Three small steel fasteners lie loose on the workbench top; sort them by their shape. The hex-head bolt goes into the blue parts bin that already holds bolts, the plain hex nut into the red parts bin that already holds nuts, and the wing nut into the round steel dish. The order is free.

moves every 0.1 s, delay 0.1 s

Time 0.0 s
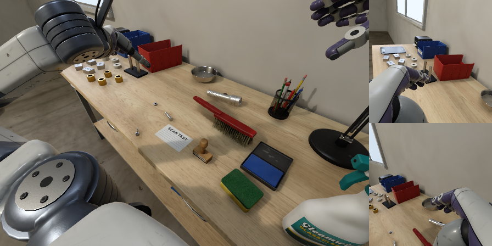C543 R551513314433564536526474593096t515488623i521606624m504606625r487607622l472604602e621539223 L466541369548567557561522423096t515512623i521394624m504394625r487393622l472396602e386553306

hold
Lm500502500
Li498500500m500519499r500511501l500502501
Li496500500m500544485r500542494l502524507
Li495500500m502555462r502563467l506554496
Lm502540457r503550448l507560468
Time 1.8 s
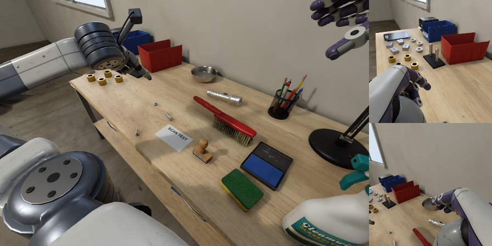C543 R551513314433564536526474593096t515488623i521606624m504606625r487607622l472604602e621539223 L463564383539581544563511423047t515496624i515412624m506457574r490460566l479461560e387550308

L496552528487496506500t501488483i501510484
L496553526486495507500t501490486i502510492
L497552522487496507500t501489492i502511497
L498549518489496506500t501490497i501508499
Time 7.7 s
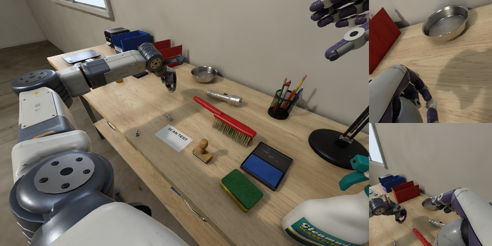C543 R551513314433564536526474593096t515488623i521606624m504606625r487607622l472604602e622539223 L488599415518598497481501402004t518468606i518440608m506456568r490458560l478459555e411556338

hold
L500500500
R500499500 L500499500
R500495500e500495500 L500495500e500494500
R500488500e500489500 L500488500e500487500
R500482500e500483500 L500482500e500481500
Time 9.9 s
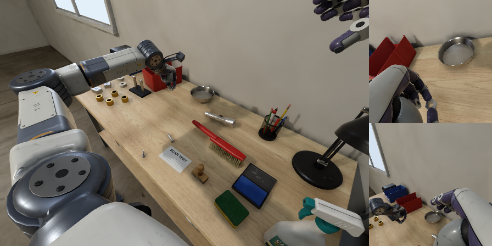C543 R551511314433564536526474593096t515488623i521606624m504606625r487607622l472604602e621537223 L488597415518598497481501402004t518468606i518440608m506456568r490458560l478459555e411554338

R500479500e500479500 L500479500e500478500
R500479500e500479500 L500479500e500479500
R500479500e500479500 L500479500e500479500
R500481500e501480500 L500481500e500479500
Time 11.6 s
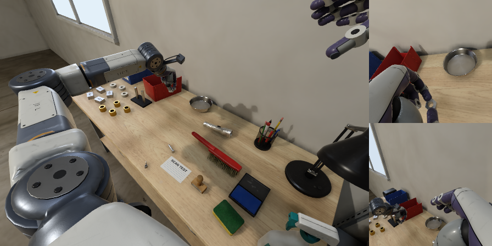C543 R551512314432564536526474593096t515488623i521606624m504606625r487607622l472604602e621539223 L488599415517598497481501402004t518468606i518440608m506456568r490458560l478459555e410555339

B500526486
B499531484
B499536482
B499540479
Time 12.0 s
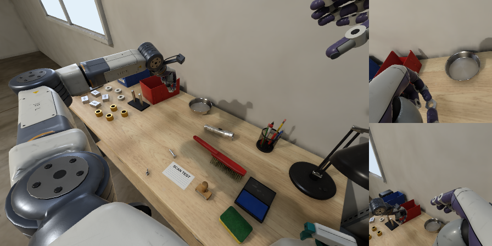C543 R551512314433564536526474593096t515488623i521606624m504606625r487607622l472604602e621539223 L488599415517598497481501402004t518468606i518440608m506456568r490458560l478459555e411555339

B497545476
B496549475
B495553473
B493556471
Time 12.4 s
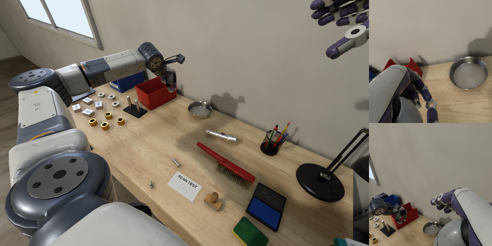C543 R551512314433564536526474593096t515488623i521606624m504606625r487607622l472604602e621539223 L488599415517598497481501402004t518468606i518440608m506456568r490458560l478459555e411555339

B492560469
B490563468
B488565467
B486567466
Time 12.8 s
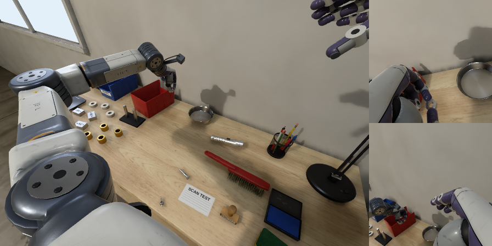C543 R551512314433564536526474593096t515488623i521606624m504606625r487607622l472604602e621539223 L488599415517598497481500402004t518468606i518440608m506456568r490458560l478459555e411555338

B483569464
B482570464
B480569464
B477569464
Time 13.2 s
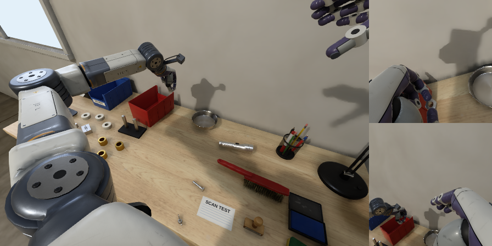C543 R551512314433564536526474593096t515488623i521606624m504606625r487607622l472604602e621539223 L488599415517598497481500402004t518468606i518440608m506456568r490458560l478459555e411555338

B476569464
B474568464
B471567464
B471564465
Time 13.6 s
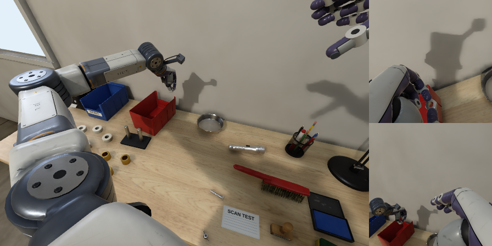C543 R551512314433564536526474593096t515488623i521606624m504606625r487607622l472604602e621539223 L488599415517598497481500402004t518468606i518440608m506456568r490458560l478459555e411555338

B470561466
B469559466
B470556468
B469552469
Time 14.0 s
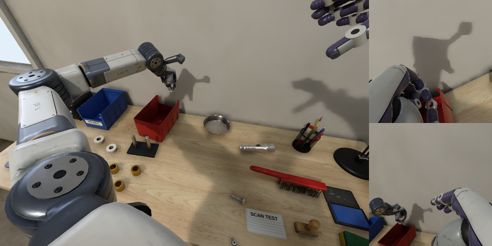C543 R551512314433564536526474593096t515488623i521606624m504606625r487607622l472604602e622539223 L488599415518598497481501402004t518468606i518440608m506456568r490458560l478459555e411555338

B469549471
B471545473
B472540475
B473537476
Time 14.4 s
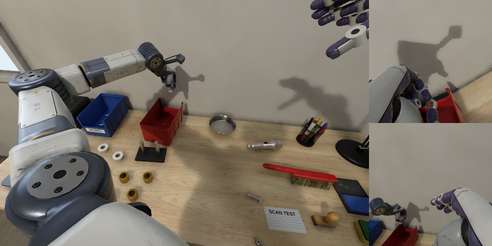C543 R551512314433564536526474593096t515488623i521606624m504606625r487607622l472604602e622539223 L488599415518598497481501402004t518468606i518440608m506456568r490458560l478459555e412555338

B476533478
B478529481
B480525483
B483521486
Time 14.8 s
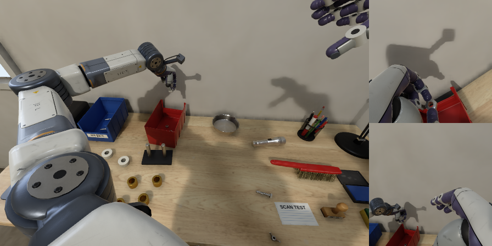C543 R551512314433564536526474593096t515488623i521606624m504606625r487607622l472604602e623539223 L488599415518598497481501402004t518468606i518440608m506456568r490458560l478459555e412555338

B486516489
B489512491
B493509494
B496505497
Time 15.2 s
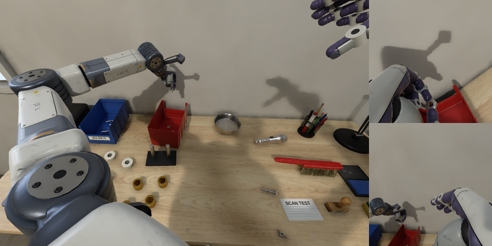C543 R551512314433564536526474593096t515488623i521606624m504606625r487607622l472604602e622539223 L488599415518598497481501402004t518468606i518440608m506456568r490458560l478459555e411555339

hold
hold
hold
hold
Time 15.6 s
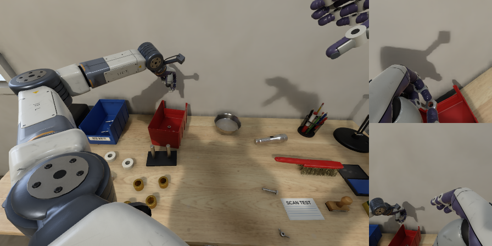C543 R551512314433564536526474593096t515488623i521606624m504606625r487607622l472604602e621538223 L488599415518598497481501402004t518468606i518440608m506456568r490458560l478459555e411555338

hold
hold
L500508500
L501518500
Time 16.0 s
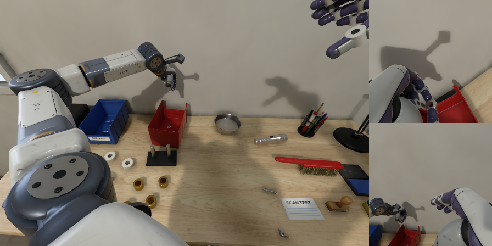C543 R551512314433564536526474593096t515488623i521606624m504606625r487607622l472604602e622539223 L488600415518598497481501402004t518468606i518440608m506456568r490458560l478459555e411555338

L501531500
L501541500
L501550500
L501553500
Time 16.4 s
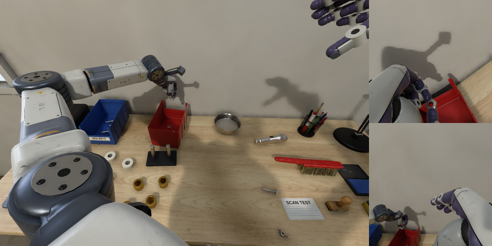C543 R551512314433564536526474593096t515488623i521606624m504606625r487607622l472604602e621539223 L489615415518598497481500402004t518468606i518440608m506456568r490458560l478459555e412557339

L501555500
L502555500
L501555500
L501555500t499499499i501503499
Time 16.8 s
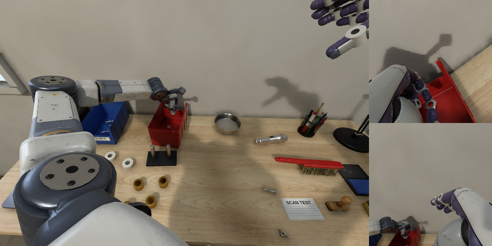C543 R551512314433564536526474593096t515488623i521606624m504606625r487607622l472604602e621538223 L489637415517598497481500402004t518468606i518440608m506456568r490458560l478459555e416561342

L500551500l501500499
L499546500t499498499i501504498m500499499r500500499
L499535500t500497499i501505498m500499498r500500498l500500498
L500526499t499498499i500504498l500500499e509509504
